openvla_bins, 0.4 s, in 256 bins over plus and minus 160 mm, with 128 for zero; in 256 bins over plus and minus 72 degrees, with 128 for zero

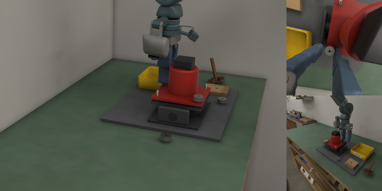R 61 -48 1239, -4 93 36, -38 32 -87, 34. Camera 488, 4 -93 -36

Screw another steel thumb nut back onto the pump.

126 126 133 127 160 141 0
